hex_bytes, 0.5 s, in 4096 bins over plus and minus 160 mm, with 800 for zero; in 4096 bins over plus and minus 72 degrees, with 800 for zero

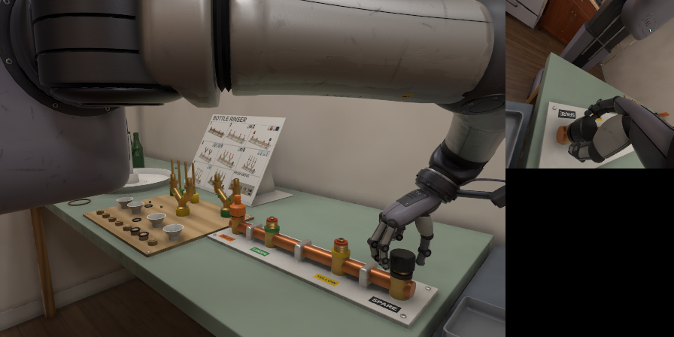R 235 256 501, 0 100 0, -100 0 -6, 47, tips 12 9 104, 20 68 105, 5 69 105, -9 34 54. Base. Camera 318, 0 20 98, 100 1 0

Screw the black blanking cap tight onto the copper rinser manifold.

7F67F77F78077F93166E17FE80F800800800800800800800800800800800800800
